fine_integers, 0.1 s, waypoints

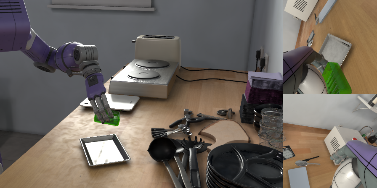R 459 72 1415, 0 0 -100, 100 0 0, 96, tips 15 -12 123, 21 106 124, 4 106 125, -13 107 122. L 256 430 964, 19 35 -92, -88 48 0, 71, tips 15 -4 125, 21 -89 125, 4 -90 125, -12 -84 122. Camera 1218 -45 1394, -80 52 -32, 54 84 2
45910,7150,141477,-22212,-22201,-1,9600,1492,-1202,12307,2112,10563,12425,394,10632,12533,-1256,10667,12163,25573,42956,96392,-14177,23841,2981,7060,1520,-397,12474,2134,-8915,12516,407,-8998,12542,-1228,-8385,12158

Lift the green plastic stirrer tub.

45904,7148,141512,-22215,-22206,-7,9600,1492,-1200,12307,2112,10562,12425,393,10631,12533,-1256,10666,12164,28511,38949,97032,-15756,24479,2022,5616,1541,-1610,12484,2113,-8056,12518,406,-8644,12530,-1230,-8341,12155
